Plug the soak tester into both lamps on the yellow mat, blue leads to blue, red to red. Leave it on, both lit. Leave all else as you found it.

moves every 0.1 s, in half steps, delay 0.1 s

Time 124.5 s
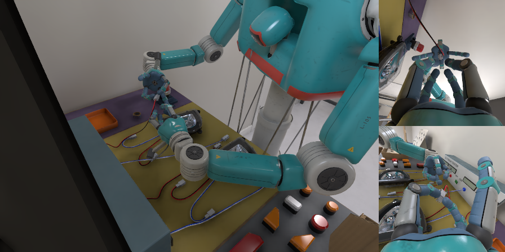C539 R477593404521513403415552489009t500488611i582500619m500510610r415500617e527587496 L484598380455498589414472457030t500522623i521500623m500479623r479500623e580591326

R505508537521514504500 L496502483468526524500m500495500
R507508533523514502500 L494502487465528526500
R507508531523514502500 L493500488463528525500
R508510529525514503500 L492500491462526523500r499500500
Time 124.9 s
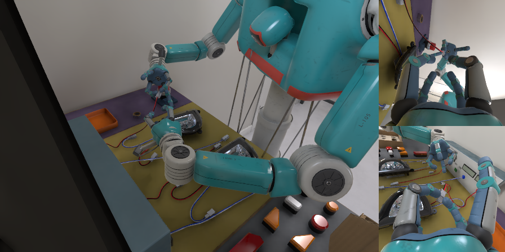C539 R478596411510529405414551506009t500488611i582500618m500510610r415500617e531586506 L483599377473516595415449484038t500526623i526500623m500475623r475500623e570585319

R510510525525516503500 L491500492461526522500
R510510525528516503500 L489502493461528522500
R512510524530516502500 L489502493460528520500
R510510522530518502500 L488504492460528517500
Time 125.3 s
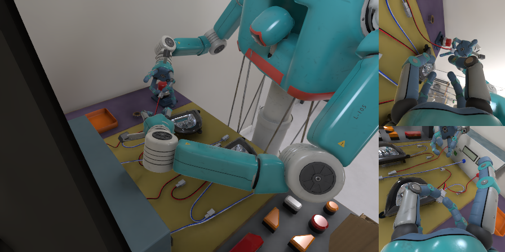C539 R480599417499549413415546527009t500488611i582500618m500511610r415500617e533583514 L481601375488540591425436518038t500526623i526500623m500474623r474500623e559577313

R511510520531518500500 L488504492460530517500
R512510518533518499500 L488504492461530516500
R512510518533518499500e496500498 L488504492460530514500
R512510518534518498500e492502491 L487506490459532513500
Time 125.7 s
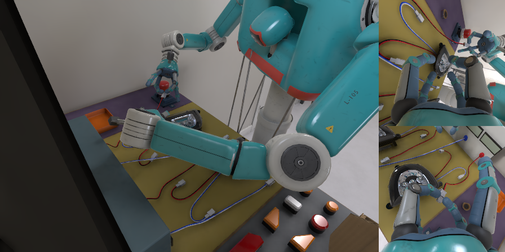C539 R482603421488568428420536548009t500488611i582500618m500511610r415500617e532582516 L479603372501564576440439552038t500526623i526500623m500474623r474500623e548568312

R511510517536516497500e485498484 L485506491462532513500
R511510517536514494500 L485506491463532512500
R513510516536514494500t500503499m500498499 L485508491463534512500
R511510514536512491500t500503499i499500501m500498500r501500501 L485508491463536515500
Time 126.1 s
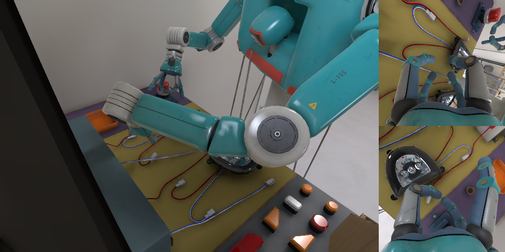C539 R484606426483585450428524565003t500491610i582500618m500507608r415500617e528581513 L475606370510584554462453580038t500526623i526500623m500474623r474500623e538558316

R510508512531508490500t500499501i514500490m500503503r489500491 L487506493467530514500
R508502506516504495500t500501500i513500491m500499501r490500492 L495500497482516507500
R504498502t500498501i512500491m500503502r490500492
Rt500501500i504500497m500498499r496500497
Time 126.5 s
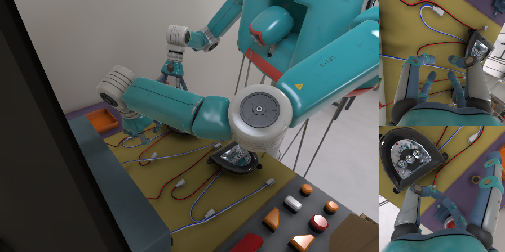C539 R485608428485592464432517571002t500492610i594500611m500507610r406500610e524581509 L474607368512591539477464591038t500526623i526500623m500474623r474500623e534554319

R503498500500500500500t500503498i497500502m500495497r503500503 L503498500500500500500
Rt500505497i495500504m500492495 Lt500499500i499500500m500501500r501500500
R501500502503500500500t500502498i496500503m500496497r504500503 L505504503497500500500t500498499i497500499m500503499r503500499
R503506503507498497500t500494501i501500499m500506501r499500499 L511514507493500501500t500494498i492500497m500508497r509500497
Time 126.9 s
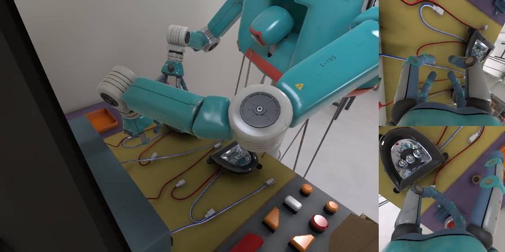C539 R485608428485592465432516571000t500494609i591500613m500504608r409500613e524581509 L474607368512592538477465591036t500525623i525500623m500475623r475500623e534554319

R505512503512498496500t500488502i504500496m500514503r496500496 L517528512490502500500t500498499i498500499m500502499r502500499
R507518505516498495500t500487503i505500496m500515504r495500496 L524540517486504501500t500496499i495500498m500506498r506500498
R505522503518498493500 L528546519483504501500t500500502i501500502m500499502r499500502
R507522505519498492500m500506501 L529546520482504500500t500499500i498500500m500502500r503500500
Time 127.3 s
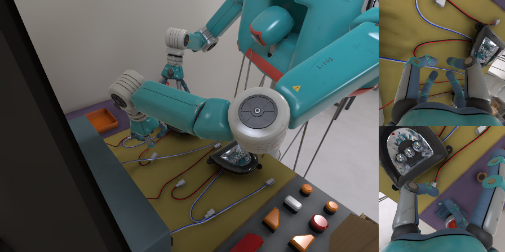C539 R486613429490596475431511572023t500481611i596500609m500518611r404500609e521580506 L479616371512595528479474594027t500521622i520500621m500480622r480500622e535557321

R507522505519498492500 L524540517484502500500t500501501i501500502m500498502r498500502
R505522506519498492500e471484487 L520532512487502500500i501500501
R507522505519498492500e464476491 L513518507r498500501
R505520506519498492500e463474489 L505506503497500500500r499500500
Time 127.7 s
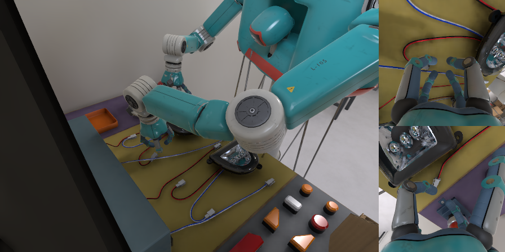C539 R487618430496599489431505572027t500480612i596500609m500520611r404500609e515577503 L483623374513597519481483597030t500522623i521500623m500479623r479500623e535559324

R504518505516498495500e473482486
R504516505513498494500e486492486
R504508502507498497500
R503500500
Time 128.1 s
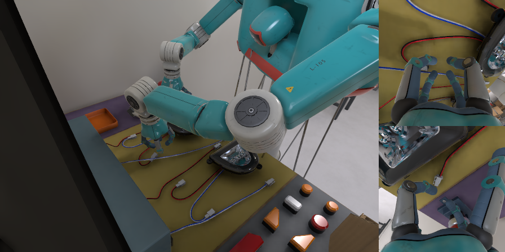C539 R488622431500600499430500571027t500480612i596500609m500520611r404500609e511574500 L483624374513597519480484597030t500522623i522500623m500478623r479500623e535559324

hold
hold
hold
hold
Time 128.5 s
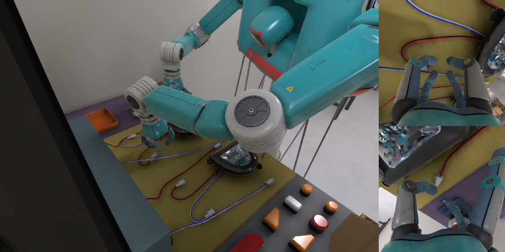C539 R488622431500600499429500571027t500480612i596500609m500520611r404500609e511574500 L483623374513597519480484597030t500522623i522500623m500478624r479500623e535559324

R500508500 L503510500503502497500t500502500i502500500m500498500r498500500
R500518500502500499500 L504524499505502496500t500504500i504500500m500496500r496500500
R501528502 L503528497507502497500t500505500i505500500m500495500r495500500
R503532500 L499522493507502497500
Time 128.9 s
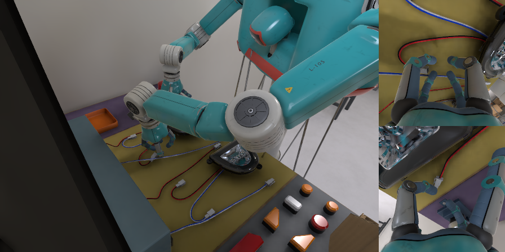C539 R488626431500600500429500571027t500480612i596500609m500520611r404500609e512575500 L483628374516596522481481596036t500525623i524500623m500475623r476500623e536561326

R505526496501502502500 L495510484
R506516492 L492502481
R510510490 L490498478
R512506490 L488498479
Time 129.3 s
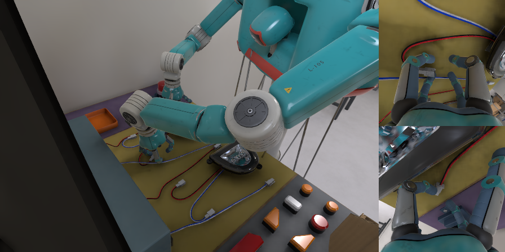C539 R488630430500600501430499572027t500480612i596500609m500520611r404500609e513576498 L481630370517596524481479596040t500527623i527500623m500474624r473500623e535560326

R511512491 L488498479
R508518494t500499500 L487498477
R506518498 L487498477
R503512500t500499500 L486498480
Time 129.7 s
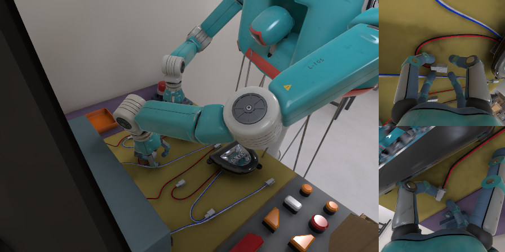C539 R490633429500600500430500571026t500481610i596500609m500520611r404500609e514577498 L478630365517596524481479596040t500527623i527500623m500474623r473500623e534559326

L487498484
L490498488
Rt500499502 L494498492
Rt500499502 Lm500499499
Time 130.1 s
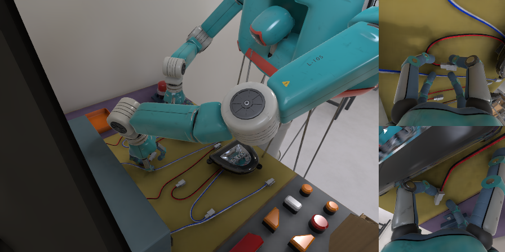C539 R490634429500600500430500571028t500479610i596500609m500520611r404500609e514577497 L476630362517596524481479596040t500527623i527500623m500474623r473500623e533557327

Rt500500502
L503498500
Lm500499500
hold
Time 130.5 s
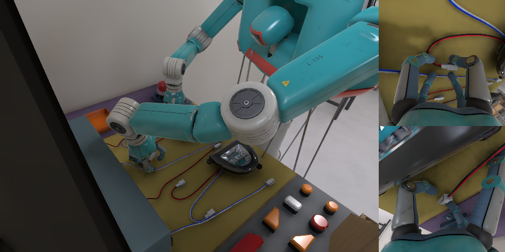C539 R490634429500600500430500572027t500479611i596500609m500520611r404500609e514577497 L476630362516596524481479596040t500527623i527500623m500473622r473500623e533557327

Rt500500501 Lm500500501
hold
hold
hold
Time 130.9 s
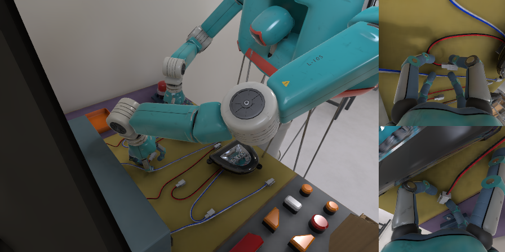C539 R490634429500600500430500571027t500480611i596500609m500520611r404500609e514577497 L476630362516596524481479596040t500527623i527500623m500474623r473500623e533557327

hold
hold
Lm500499500
hold
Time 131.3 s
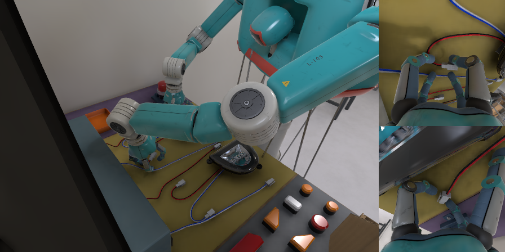C539 R490634429500600500430500571027t500480611i596500609m500520611r404500609e514577497 L476630362516596524481479596040t500527623i527500623m500474623r473500623e533557327

R497500503495498497500 L500498503504502499500
R495498504487494490500 L498500504512502498500
R494496505480490485500t500500501 L499500506512502498500
R493494503476488483500e509500524 L500498503
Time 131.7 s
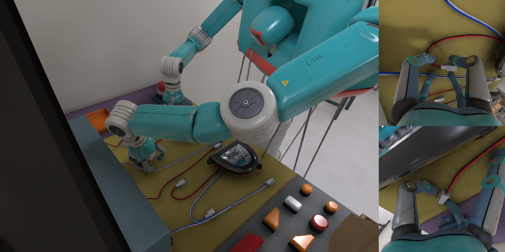C539 R489634429507599492427510568026t500479612i596500609m500519610r404500609e514577500 L476630363518594529482474595040t500527623i527500623m500473623r473500623e533557328

R493494503475490485500t500500499m500502502 L501496502501500502500
R494494502476490486500
R496496501484492490500m500503502 L502498499
Rm500504502
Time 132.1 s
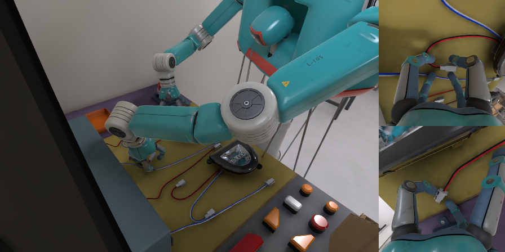C539 R488633429518596477425528560025t500480611i596500609m500518610r404500609e515577504 L476630363517594530483473595040t500527623i527500623m500473623r473500623e533558328

R500500500 Lm500499501
Rm500505502
hold
Rm500505503 Lm500499500
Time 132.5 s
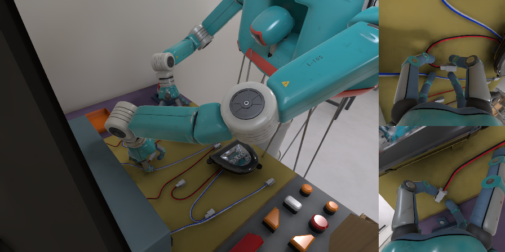C539 R488632429518596477425529559026t500480611i596500609m500518610r404500609e515577504 L476630363517594530483473595041t500527623i527500623m500473624r473500623e533558328

Rm500506503
L500498500
Rm500506503
hold
Rm500507503
hold
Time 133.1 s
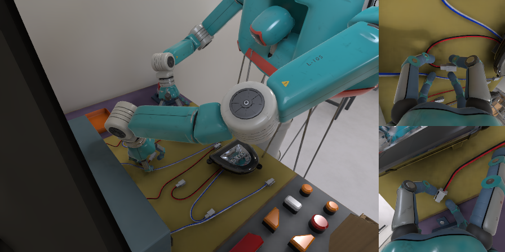C539 R488632429518596477425529559026t500480611i596500609m500519611r404500609e515577504 L476630363517594530483473595041t500527623i527500623m500473623r473500623e533558328

R498502501501500502500 L499498498
R500502500508500506500 L497498500502498496500
R502502499516500510500m500507503 L497498500502496496500m500500499
R502502499521502514500m500507503 L498498501502496499500
R502502499522502518500 L500498500
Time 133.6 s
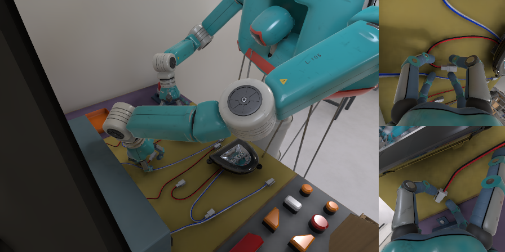C539 R488633429512598484423520561028t500480611i596500609m500520611r404500609e514576502 L475630363518593531480473594041t500527623i527500623m500473623r473500623e532557329

R503502497522500518500
R503502497520500515500 Lm500500501
R502502499512502508500m500504502
R502504499m500503502
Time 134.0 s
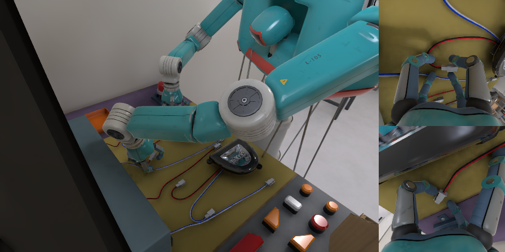C539 R488634429501600499423501563030t500480611i596500609m500523612r404500609e512576497 L475630363518593531480472594040t500527623i527500623m500473623r473500623e532557329

hold
Rm500502502 Lm500499500
Rt500504500m500497501 Lt500495500i495500500m500505500r505500500
Rm500495500 Lt500488500i488500500m500512500r512500500
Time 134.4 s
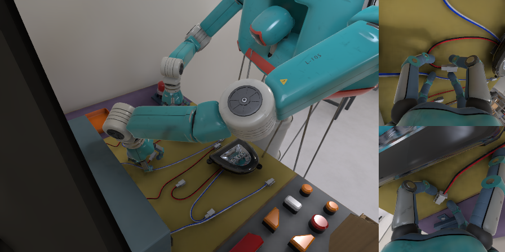C539 R488634429500600500423500564030t500480611i596500609m500523611r404500609e512576497 L475630363518593531480473594040t500527623i527500623m500474623r473500623e532557329

Rt500504500 Lt500488500i488500500m500512500r512500500
Rt500503500m500495500 Lt500488500i488500500m500512500r512500500
Rt500503500m500495500 Lt500496499i494500498m500506498r506500498
R503500500t500503500m500495500 Lt500491496i489500495m500512495r513500494
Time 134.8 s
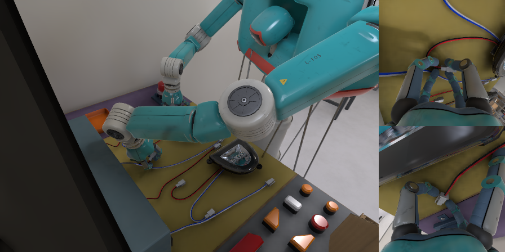C539 R488634429500600500423500564021t500484611i596500609m500518611r404500609e512576497 L475630363518593531480473594016t500515624i514500624m500486624r483500625e532557329

Rt500503500m500495500 Lt500487493i484500491m500516491r520500489
Rt500504500m500495500 Lr519500491
Rt500500499m500498500
Rt500503498i498500502m500494497r501500501 Li490500495m500511494
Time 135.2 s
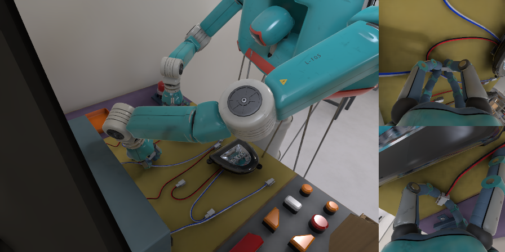C539 R488634429500600500423500564015t500487611i596500609m500515611r404500609e512576497 L475630363518593531480473594010t500514624i508500620m500491621r485500624e532557329

Rt500505496i495500504m500490494r504500504 Lt500490496i494500498m500507497r514500494
Rt500506496m500490494r507500505
Ri495500504r506500505 Li494500497m500507496r514500493
Rt500505497i495500504r505500504 Lm500508496
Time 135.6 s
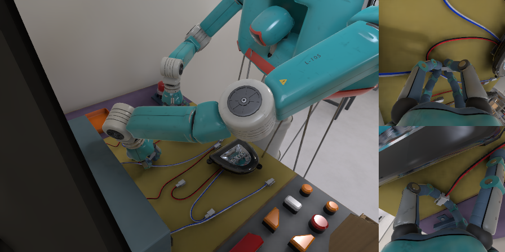C539 R488634429500600500423501564012t500488610i594500610m500512610r408500612e512576497 L475630363518593531480472594011t500515624i509500621m500491622r485500624e532557329

Rr505500504
Ri495500504
Rr506500504
Rt500507496i495500504m500489493
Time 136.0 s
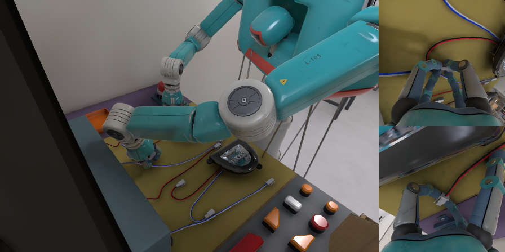C539 R488634429501600500423501564011t500488610i594500611m500512610r408500613e512576497 L475630363518593531480472594011t500515624i509500621m500491622r485500624e532557329

Rt500511493m500484488
R501498502t500512491m500482486
R500494503
R497490505t500511492i495500504r506500504
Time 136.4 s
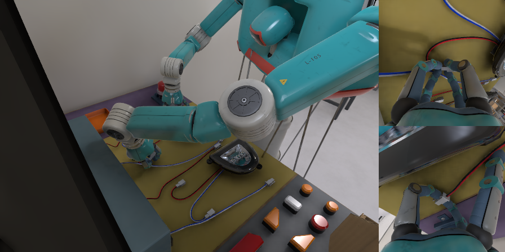C539 R488634429501600500423501564008t500490609i593500612m500510608r410500614e512576498 L475630363518593531480472594011t500515624i509500621m500491622r485500624e532557329

R495488507i495500504
R497490505i495500504r506500504
R498492501i494500504r506500503
Rt500512491r506500503 L503498500
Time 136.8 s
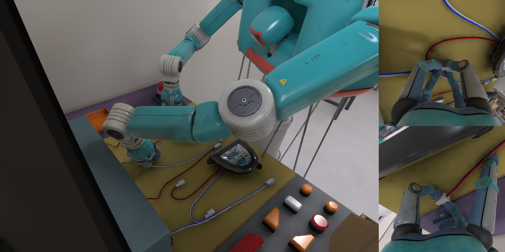C539 R487632430501600500423501564008t500489610i587500616m500510608r417500618e512575498 L475630363518593531480473594011t500515624i509500621m500491622r485500624e532557329

Ri497500502m500483488r506500503
Ri497500502r505500503
R502492499 L501492502
R499470496 L501478504502500499500
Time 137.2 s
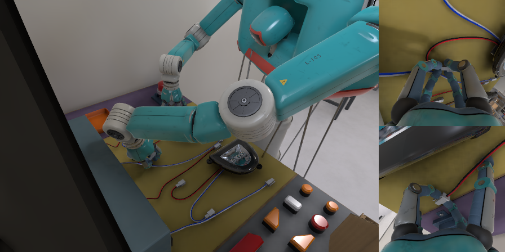C539 R487632430501600500423501564008t500489610i583500619m500511609r422500621e511575498 L475630363518593531480473594011t500515624i509500621m500491622r485500624e532557329

R494442489499500498500e485488494 L502458509506494498500
R484412474494498492500e473480483 L503438516516480492500
R474396459487498487500e464472472 L504428520527468486500
R468404451478496482500e466470471 L505434525533462483500
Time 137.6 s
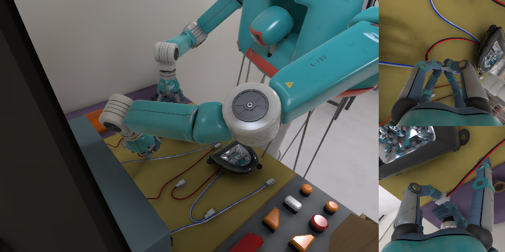C539 R484615424506600495423508563008t500489610i582500619m500511609r424500622e506571495 L475618366518588544466464587011t500515624i509500621m500491622r485500624e534556323

R466416448469496481500e473476473 L506442526536460481500
R466426448462494485500e482484481 L507452531536460481500
R465432451456492487500e490492488 L507458533535460479500
R468440454450490492500 L507464533536460478500
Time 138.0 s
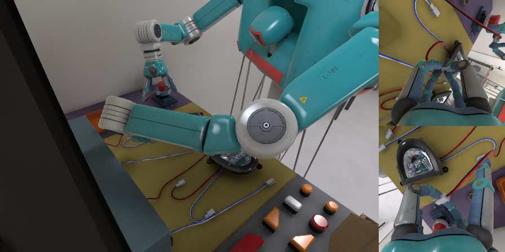C539 R477598412519593469422533553008t500489610i582500620m500511609r424500622e502567491 L476607373512570570437451560011t500515624i509500621m500491622r485500624e539561318

R470448457446488497500 L507470533536462481500
R472456459446486500500 L508476532537464483500e545550505
R476460458446486500500 L508478532539464484500
R477466456445484499500 L505482532539464484500
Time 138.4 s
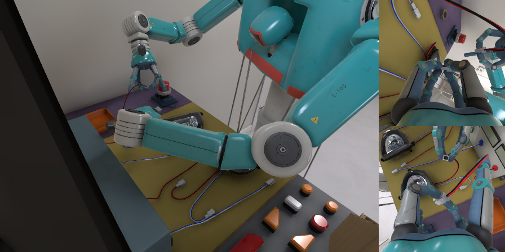C539 R470588402525573437419552527008t500489610i581500620m500511609r424500622e503568489 L477602381498547588417449525011t500515624i509500621m500491622r485500624e548571318

R479470455448482499500 L502482532537466485500
R484474459453484497500 L502484532536470487500
R489478465461488496500 L504488527531474490500
R494484474472490497500 L503490523523480494500
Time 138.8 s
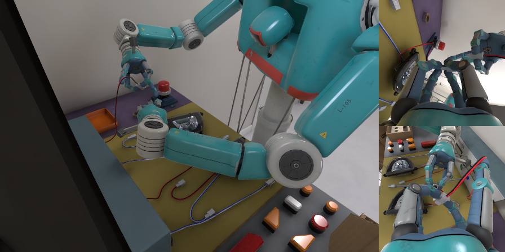C539 R466582393536547419419559498008t500489610i580500621m500511609r424500622e503570482 L477598387480525595411456493011t500515624i509500621m500491622r485500624e558580323

R498488481482494500500 L501492517515488496500
L500494510506494498500
hold
R503496500
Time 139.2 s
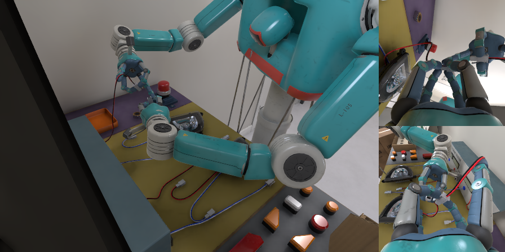C539 R466581390538540417420559492008t500489610i579500621m500511609r424500622e503569479 L476597390475519595410459485011t500515624i509500621m500491622r485500624e561583325

hold
hold
R503496500498498501500 L503498500
R507500499494496499500 L504500499502498499500
R510506500487494497500 L504504499505494496500
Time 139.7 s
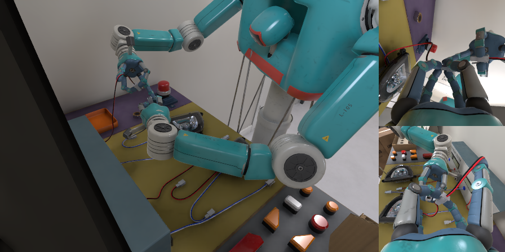C539 R466581390539539417420559490008t500489610i579500621m500511609r424500622e503569478 L476598390475519595410459484011t500515624i509500621m500491622r485500624e561583325

R514514499481490495500 L504506499508492494500
R517518496478488495500 L507508499508490491500
R518518493477486493500 L506508498507488489500
R516516495477486493500 L506508498508488491500
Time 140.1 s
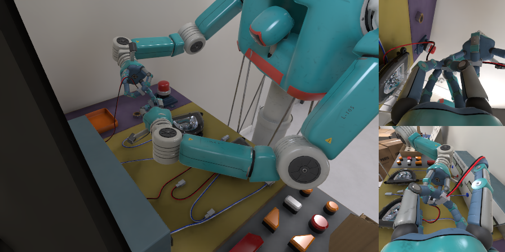C539 R469585389548524415424560474008t500489610i579500621m500511609r424500622e505571474 L477600389469515594409466475011t500515624i509500621m500491622r485500624e565585325

R515510493481488495500 L506504501506490492500
R511502491485490497500 L505500503505492493500
R506498492487494497500 L504498502505494496500
R506496495492496499500 L504496502503496497500
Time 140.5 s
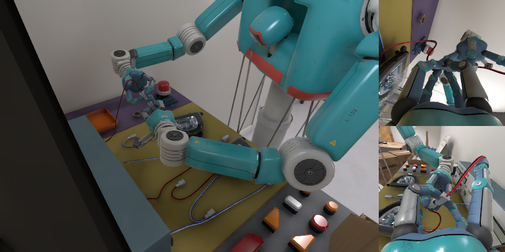C539 R471586388554512417428558461008t500489610i580500621m500511609r424500622e504569469 L478601389463513592410471468011t500515624i509500621m500491622r485500624e568587326

R506496498
hold
hold
hold
R503500503494506499500
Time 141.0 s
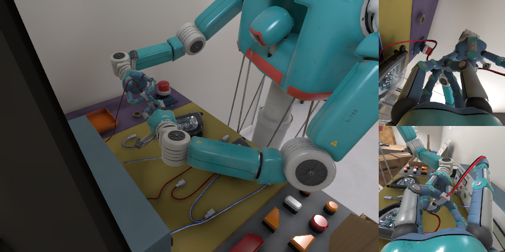C539 R471586387555510417429558460008t500489610i580500621m500511609r424500622e504569468 L478601389463513592410472467011t500515624i509500621m500491622r485500624e568587326

R505502506490510498500
R507502505 L501498502
R506502501
R505504496498502501500
